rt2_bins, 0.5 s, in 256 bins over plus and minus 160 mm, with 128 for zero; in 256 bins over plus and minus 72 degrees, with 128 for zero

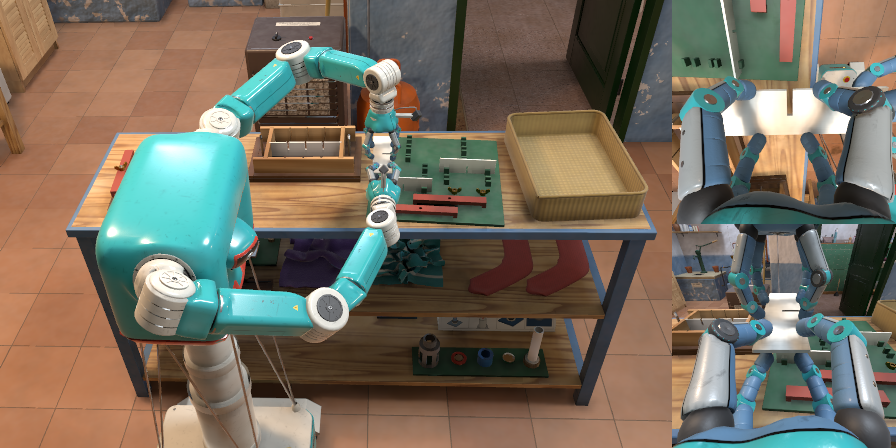R 450 281 207, 1 100 1, 70 0 -71, 33, tips 0 -23 123, 24 0 123, 0 24 123, -24 0 123. L 445 362 219, 0 1 -100, 68 -74 -1, 64, tips 0 42 123, 41 0 123, 0 -35 123, -33 0 123. Base. Camera 429 -1112 1240, -6 75 -65, 100 4 -4

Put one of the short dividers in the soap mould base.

0 128 128 128 128 128 128 215 128 134 128 123 128 128 128 121 128 133 128 128 128 128 128 128 128 128 155 128 128 128 128 128 128 128 128 128 128 128 128 128 128 128
